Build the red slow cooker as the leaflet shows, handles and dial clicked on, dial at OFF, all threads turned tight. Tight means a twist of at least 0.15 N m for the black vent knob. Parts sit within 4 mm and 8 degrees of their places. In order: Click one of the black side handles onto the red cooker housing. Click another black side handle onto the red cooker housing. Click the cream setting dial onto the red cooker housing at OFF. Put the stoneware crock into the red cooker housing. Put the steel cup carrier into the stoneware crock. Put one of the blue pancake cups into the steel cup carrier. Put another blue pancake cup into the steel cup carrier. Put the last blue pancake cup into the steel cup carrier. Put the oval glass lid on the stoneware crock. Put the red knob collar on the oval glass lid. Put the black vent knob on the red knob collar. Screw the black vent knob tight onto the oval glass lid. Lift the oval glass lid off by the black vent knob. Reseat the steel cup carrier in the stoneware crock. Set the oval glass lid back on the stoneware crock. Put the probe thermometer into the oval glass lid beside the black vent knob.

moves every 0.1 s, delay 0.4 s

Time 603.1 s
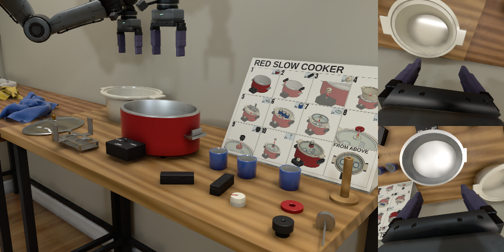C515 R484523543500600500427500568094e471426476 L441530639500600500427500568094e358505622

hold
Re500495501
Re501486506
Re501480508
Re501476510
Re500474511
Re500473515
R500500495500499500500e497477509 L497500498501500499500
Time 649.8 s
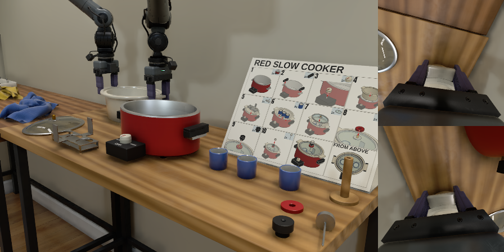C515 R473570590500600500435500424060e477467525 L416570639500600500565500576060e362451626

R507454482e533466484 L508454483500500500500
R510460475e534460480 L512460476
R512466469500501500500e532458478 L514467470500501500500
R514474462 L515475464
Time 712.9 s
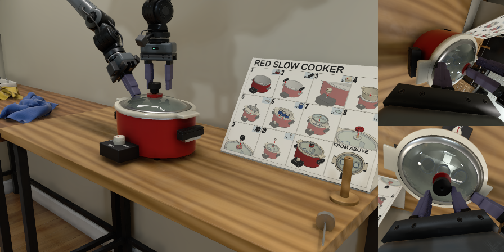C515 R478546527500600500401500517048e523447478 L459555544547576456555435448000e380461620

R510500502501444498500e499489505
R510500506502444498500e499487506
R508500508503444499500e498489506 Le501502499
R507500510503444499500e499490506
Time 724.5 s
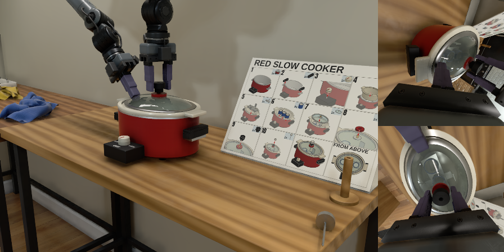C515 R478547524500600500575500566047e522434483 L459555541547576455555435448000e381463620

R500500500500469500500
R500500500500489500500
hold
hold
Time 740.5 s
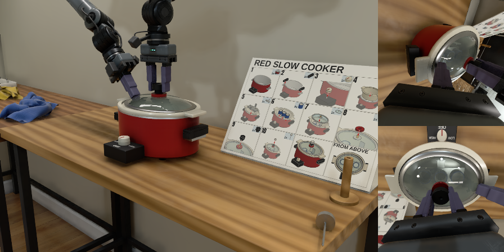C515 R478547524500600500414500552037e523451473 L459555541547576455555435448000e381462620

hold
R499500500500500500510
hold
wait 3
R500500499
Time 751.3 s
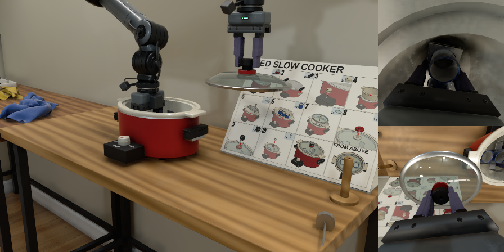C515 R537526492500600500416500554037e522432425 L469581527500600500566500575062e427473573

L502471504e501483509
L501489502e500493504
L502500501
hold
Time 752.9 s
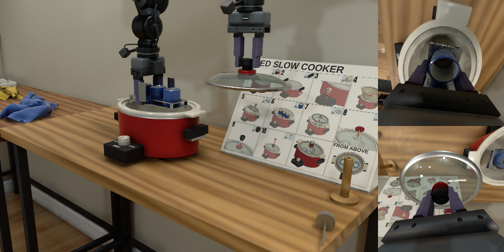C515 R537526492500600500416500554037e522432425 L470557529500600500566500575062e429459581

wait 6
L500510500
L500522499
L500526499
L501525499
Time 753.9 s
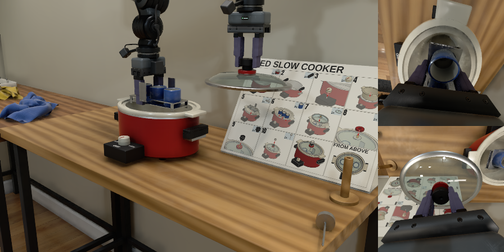C515 R537526492500600500416500554037e522432425 L470557529500600501566500575062e429459581

L500525500
L500523500500500499500
L501522500
L501521500
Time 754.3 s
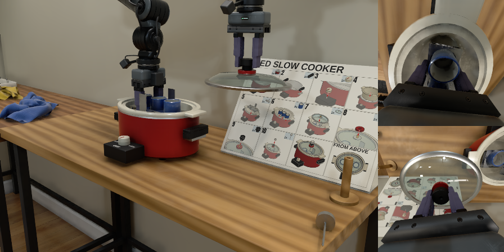C515 R537526492500600500416500554037e522432425 L470567529499600501566500575062e428464579

L501516499e500507493
L500510500e502502495
L501504501e501502498
L501500500
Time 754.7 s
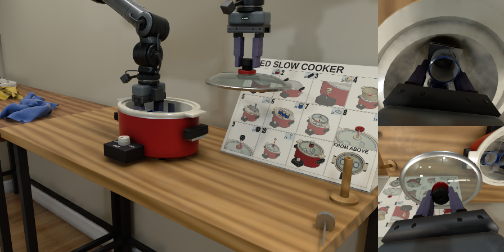C515 R537526492500600500416500554037e522432425 L470578529500600501566500575062e427470575

hold
hold
L501500500500500500510
hold
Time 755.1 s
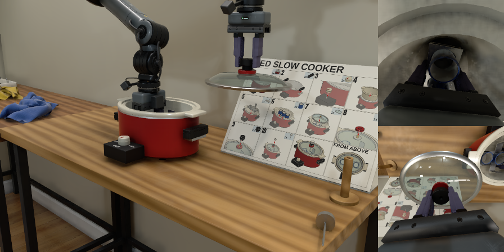C515 R537526492500600500416500554037e522432425 L470582529500600501566499575062e427473573

L500500500
hold
hold
hold
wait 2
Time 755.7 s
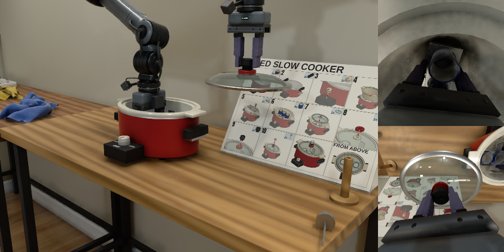C515 R537526492500600500416500554037e522432425 L470582529500600501566500575072e427473573

R500488500500490500500 L501486500
R499477501500479501500e498490497 L501470500
R498471503500471500500e499487499 L501456501e504476515
R495470503500465500500e499485500 L499448501e503470517
R491475505500461500500e499483502 L494449507e499471521
R486482507500460500500e500487504 L486459514e495470527
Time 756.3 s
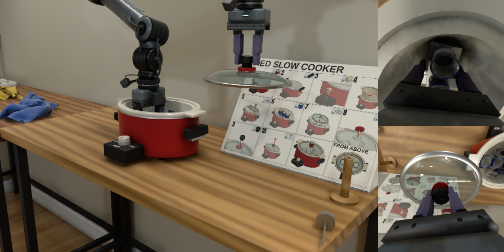C515 R537523492500600500410500544037e522432425 L470578529500600501566499575072e427472574

R481490510500461500500e501492507 L473477527e487473534
R478497512500461500500e503495510 L462494537e475485542
R473505514500461500500e504496514 L457502541e466494544
R470511516500461500500e505498519 L457503540e462496542
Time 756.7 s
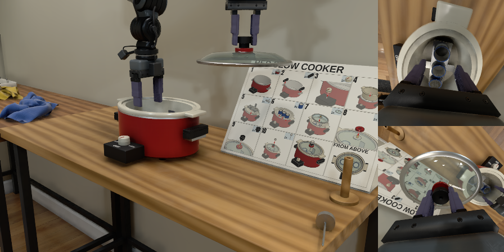C515 R533512494500600500401500490037e521425424 L468556531501600501566499575072e428460582

R468516517500461500500e506499523 L458502540e459495539
R466518517500460500500e506500528 L458502540499500501500
R466518518500460500500e506501530 L461503538e451500533
R466518518500461501500e506506531 L465506535
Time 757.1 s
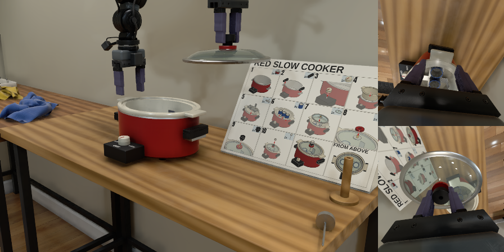C515 R523512499500600500425500434037e522423429 L452553547501600501566499575072e418452599

R466518518500461501500 L477511523
R466518518500461500500 L489515511
R467518517500461500500 L497511503
R466518517500461500500 L500504501
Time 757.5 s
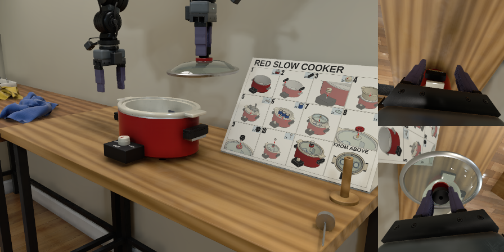C515 R507521507500600500477500403037e525423441 L433554564500600500566500575072e398451615

R467517517500462500500e496508543
R468516517500463501500e494507541
R475513513501470501500e493506532
R482509509501479500500
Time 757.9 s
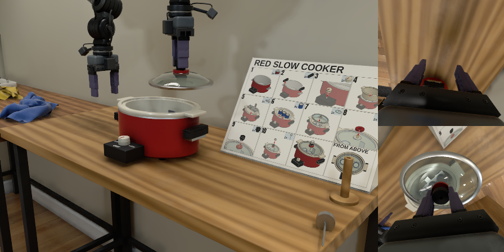C515 R492530515500600500538500408037e526427458 L429559568500600500566500575072e389453619

R490505506500487500500
R494502504500493500500 L500500500
hold
hold
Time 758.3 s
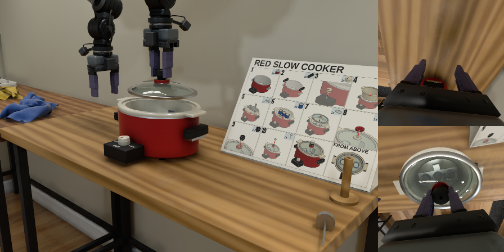C515 R479537521500600500578500438037e524430475 L429559569500600500566500575072e389453619

hold
hold
hold
hold
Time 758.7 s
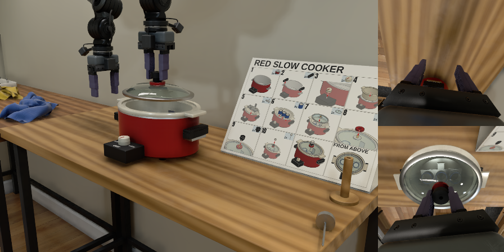C515 R477539523500600500584500446037e523431479 L429559568500600500566500575072e389453619

hold
R500508499500497500500
R500516499500495500500
R500515499500496500500
R500510500500498500500
R500506501
R500503500
R500502500
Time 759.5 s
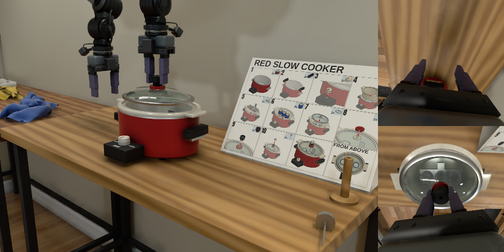C515 R477543522500600500586500449037e523434480 L429559568500600500566500575072e389453619

R501502500
hold
hold
R500499500
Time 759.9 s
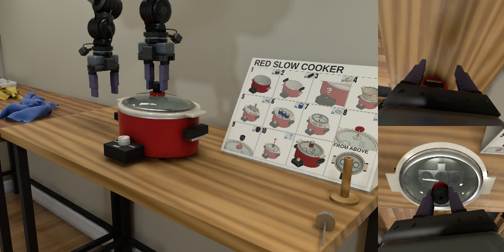C515 R477546523500600500587500451037e522437481 L429559568500600500566500575072e389453619

hold
R500500500500500500513
hold
hold
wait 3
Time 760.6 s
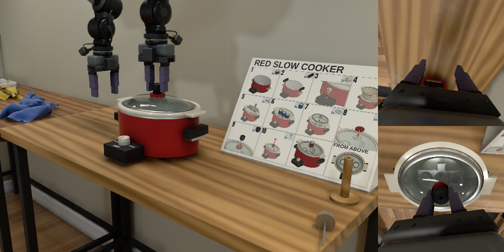C515 R477547523500600500587500451037e522437481 L429559568500600500566500575072e389453619

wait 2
R500484500
R502470497500500500478
R511470483500499500500e506476474
R520479466500498500500e509482454
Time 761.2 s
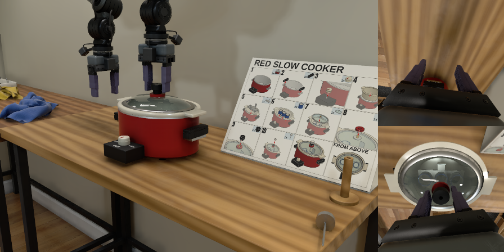C515 R477547523500600500587500451050e522437481 L429559568500600500566500575072e389453619

R527496455e510501436
R530511451499499500500e506520428
R530518449499498500500e499526423
R531518448500498500500e489522420
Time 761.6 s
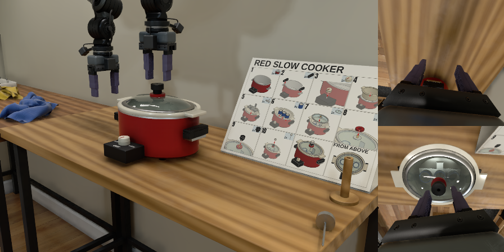C515 R479538519500600500587500451046e524430475 L429559569500600500566500575072e389453619

R532518448e481516425
R531518448500499500500
R531517449500498500500
R532517449500498499500
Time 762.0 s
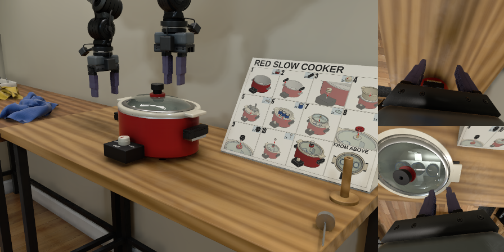C515 R492540499499600500589500453028e526436444 L429559568500600500566500575072e389453619

R531518449
R531518449500499500500
R532518449500498500500
R532517449
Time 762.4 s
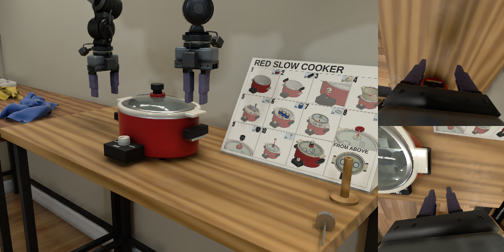C515 R506548475499600500589501455028e516441413 L429559568500600500566500575072e389453619

R531517450500498499500
R531517450
R531518449500499500500
R531518449500499500500
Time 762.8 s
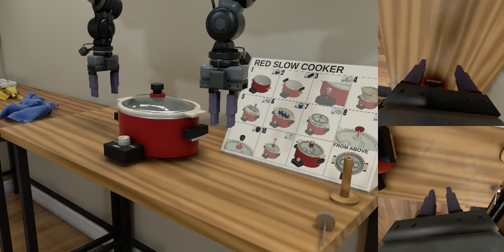C515 R520556452499600500590501457028e504441396 L429559568500600500566500575072e389453619

R531517450500498499500
R531517450
R531517450500499500500
R530516452500499500500
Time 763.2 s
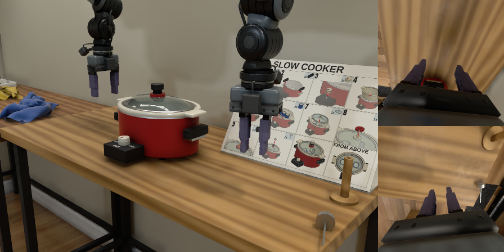C515 R534564429499600500591501459028e499441391 L429559568500600500566500575072e389453619

R524512462499499499500
R517509472499499499500
R511506483
R505503491
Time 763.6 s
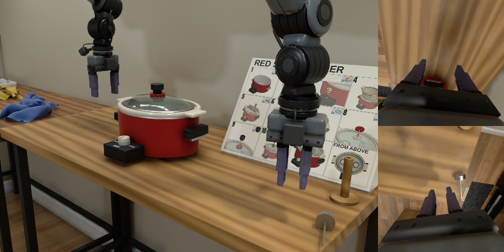C515 R548572407499600500592501461028e503443395 L429559568500600500566500575072e389453619

R502501497
hold
hold
hold
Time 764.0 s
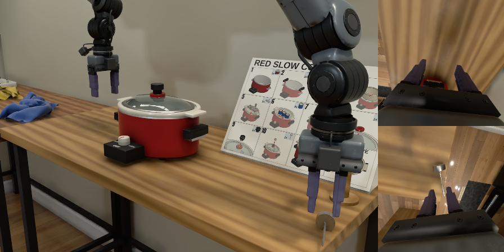C515 R556576394500600500593500462028e508447402 L429559568500600500566500575072e389453619

hold
R500510500
R500520501
R500524502500499500500e505520513
R500522500e502521510
R499517499
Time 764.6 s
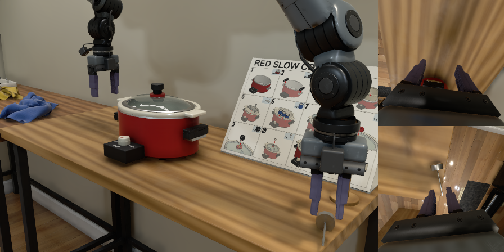C515 R557576393500600500593500462028e508447402 L429559568500600500566500575072e389453619

R500512500
hold
R500501501
hold
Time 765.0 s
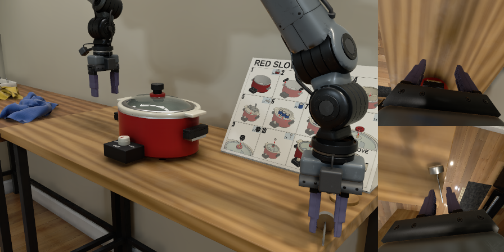C515 R557586393500600500593500463028e510455407 L429559569500600500566500575072e389453619

R500500500500500500472
hold
hold
hold
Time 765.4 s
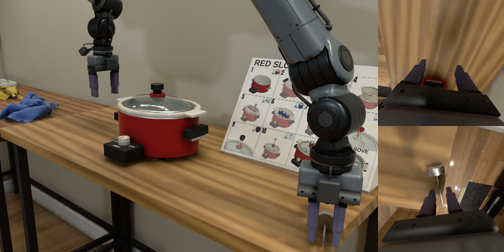C515 R557589393500600500593500463028e511458409 L429559568500600500566500575072e389453619

hold
hold
hold
hold
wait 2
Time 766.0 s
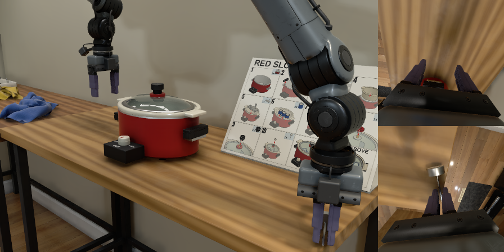C515 R557589393500600500593500463005e511458409 L429559568500600500566500575072e389453619

R495489509501497502500 L503484497
R489478521503494504500 L508467494500502499488
R482475536505490506500 L520458487497511494500
R473477549506485509500 L529454478495521489500
R469478556507483510500 L536454472495527485500e503476502
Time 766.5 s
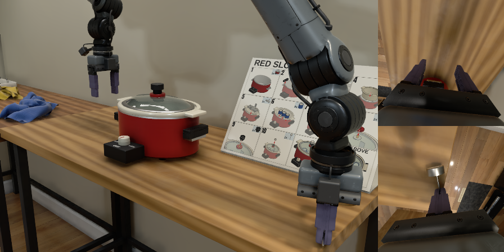C515 R556588394500600500593500463002e511458409 L429558568499600500566501575072e389453619

R469477557508484510500 L542457468495529482500e505478499
R469477556509484509500 L544460466496529481500
R470477556510484509500 L544460466498529480500
R470477556511484509500 L544460467500528479500
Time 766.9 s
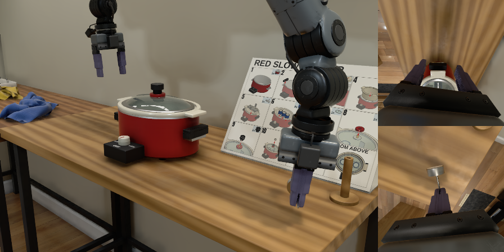C515 R547578411489599506598512481002e509448403 L439539561511599494581495558065e390444620

R469476556511484508500 L542462468502526479500
R469476556511484508500 L534468474502521483500e511491494
R470477556512485508500 L525476481502515487500e509493495
R470477557513486507500 L516485489501508491500e503497498
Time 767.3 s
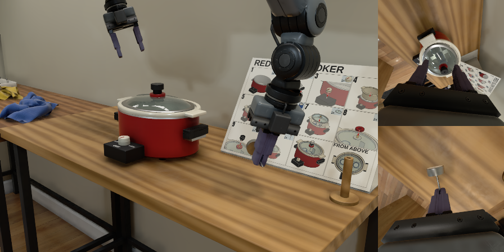C515 R533567436474595515596525508002e508444401 L458520546534592480594470518060e394437619

R470476556514486506500 L507493494500504495500
R470476555514486506500 L502498498
R470476555514486506500e512500519
R470475556515487506500
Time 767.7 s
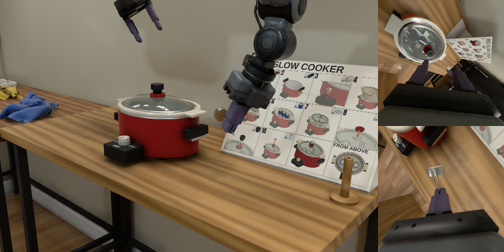C515 R520557461459588523588532536002e510444404 L472507536548583471585448491060e399433616

R470475555516488505500
R470476555516488505500
R471476555516489505500
R472476555517489504500
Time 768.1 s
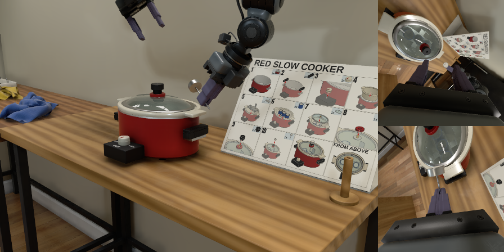C515 R506546486445578530574529560002e515445410 L473506535549582470583446489060e399433616

R472476552517490504500
R477480542514493503500
R484486531510495502500e505502518
R490491519507497502500
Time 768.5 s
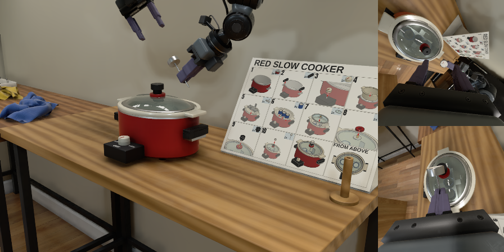C515 R493535511434565537560516578002e520447421 L473506535549582470583446489060e399433616

R496495510
R499499503501500500500
hold
hold
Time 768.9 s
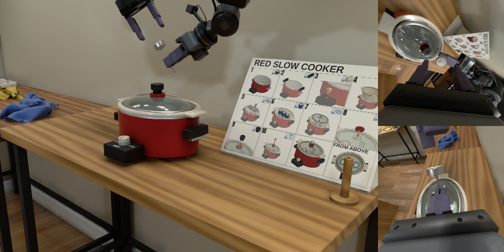C515 R483527527427555541550503586002e523449431 L473506535549582470583446489060e399433616

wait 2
L507510496
L512519493
L512519493500500499500
L509514495
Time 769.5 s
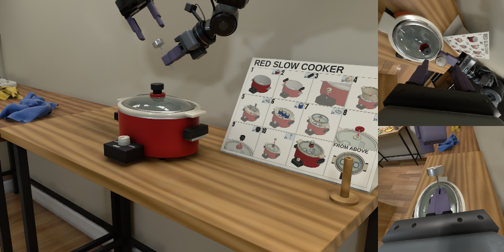C515 R483527529427554541550501587002e523449433 L473506535549582470583446489060e399433616

L504508498
L501502499
hold
L500499500500500500466
